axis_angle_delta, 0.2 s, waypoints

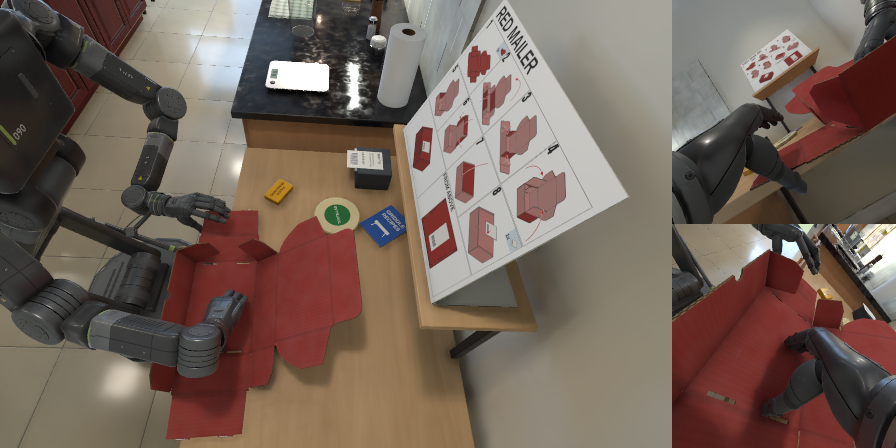R 478 -320 815, 3 3 -100, -2 100 3, 96, tips 15 -11 123, 21 106 124, 4 106 126, -12 107 122, -28 104 102. L 402 -53 834, 81 -16 -57, -56 11 -82, 96, tips 16 13 123, 21 -106 124, 4 -106 125, -13 -107 122, -28 -104 102. Base. Camera 686 -585 1647, 6 56 -82, 100 1 7

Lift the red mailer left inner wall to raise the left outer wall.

right position: -0.4 -0.1 -1.6; rotation: -0.88 0.48 0.06 2.8; gripper: 8.7; thumb: -0.1 0.3 0.0; index: 0.0 0.1 0.1; middle: 0.1 -1.0 0.3; ring: 0.0 0.0 0.0; little: 0.0 0.0 0.0
left position: 0.2 -0.6 4.7; rotation: 0.81 -0.15 0.57 0.1; thumb: 0.0 0.0 0.0; index: 0.0 0.0 0.0; middle: 0.0 0.0 0.0; ring: 0.0 0.0 0.0; little: 0.0 0.0 0.0
base: 0.0 0.0 0.0
